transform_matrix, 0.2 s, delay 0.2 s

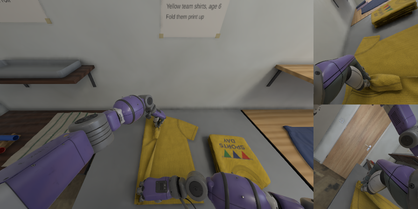R 245 55 33, 0 50 -87, 0 87 50, 0, tips 15 37 125, 22 51 126, 3 51 127, -13 47 122. L 603 -8 33, -6 16 -99, -32 93 17, 0, tips 14 -38 125, 22 -49 125, 4 -50 125, -12 -47 122. Base. Head 0 40. Camera 164 0 582, 77 0 -64, 0 -100 0
right matrix: -1.000 0.004 -0.001 0.245 0.003 0.866 0.500 0.055 0.002 0.500 -0.866 0.033; gripper: 0.000; thumb: 0.015 0.037 0.125; index: 0.022 0.051 0.126; middle: 0.003 0.051 0.127; ring: -0.013 0.047 0.122
left matrix: -0.945 -0.321 -0.059 0.603 -0.326 0.932 0.160 -0.008 0.004 0.171 -0.985 0.033; gripper: 0.000; thumb: 0.014 -0.038 0.125; index: 0.022 -0.049 0.125; middle: 0.004 -0.050 0.125; ring: -0.012 -0.047 0.122
base: 0.000 0.000 0.000
head: -0.002 0.700

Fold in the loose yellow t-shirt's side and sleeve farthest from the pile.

right matrix: -1.000 0.004 -0.001 0.245 0.003 0.866 0.500 0.055 0.003 0.500 -0.866 0.033; thumb: 0.020 0.080 0.102; index: 0.019 0.025 0.113; middle: 0.005 0.035 0.118; ring: -0.012 0.048 0.122
left matrix: -0.945 -0.321 -0.058 0.603 -0.326 0.932 0.161 -0.009 0.002 0.171 -0.985 0.030; thumb: 0.021 -0.078 0.103; index: 0.018 -0.025 0.113; middle: 0.005 -0.038 0.119; ring: -0.012 -0.048 0.122
